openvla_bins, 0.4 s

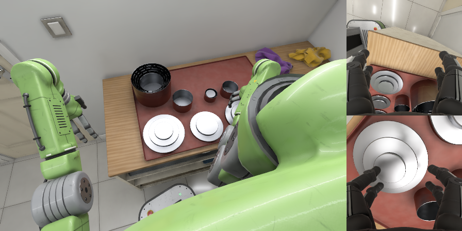R 352 -48 837, -1 49 87, -93 -32 17, 88, tips 18 -52 147, 18 52 147, -18 52 147, -18 -52 147. L -347 26 629, 0 50 87, -50 -75 43, 126, tips 18 74 147, 18 -74 147, -18 -74 147, -18 74 147. Base. Head -30 60. Camera 778, 0 -50 -87

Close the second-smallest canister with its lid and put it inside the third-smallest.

146 140 124 127 128 130 180 128 128 128 128 128 128 128 128 128 128 128 128 128 128 128 128 128 128 255 128 128 128 128 128 128 128 128 128 128 128 128 128 128 128 128 128
